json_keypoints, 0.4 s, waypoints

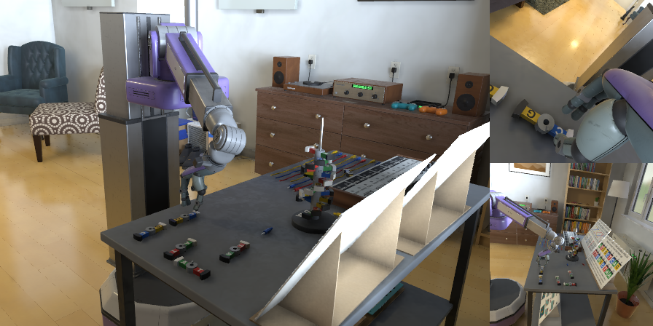R 454 -320 44, -1 -11 -99, -100 8 0, 27, tips 15 26 122, 23 68 123, 6 69 123, -9 32 78, -18 32 70. Base. Camera 1260 -1090 525, -60 74 -31, 77 63 3
{"arm": {"points": [454.3, -307.3, 162.8, 477.0, -321.8, 43.6, 430.1, -318.0, 43.4], "thumb": [15.2, 26.4, 122.4], "index": [23.3, 68.0, 123.3], "middle": [6.3, 68.8, 122.8], "ring": [-8.6, 31.8, 77.9], "little": [-18.2, 32.1, 70.2]}, "base": [0.0, 0.0, 0.000]}

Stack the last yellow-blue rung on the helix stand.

{"arm": {"points": [457.3, -309.4, 138.3, 470.9, -323.4, 19.0, 441.9, -320.8, 19.0], "thumb": [15.2, 35.7, 122.4], "index": [23.4, 57.5, 121.8], "middle": [6.3, 60.1, 122.8], "ring": [-8.8, 31.8, 77.8], "little": [-18.4, 32.3, 69.7]}, "base": [0.0, 0.2, 0.000]}
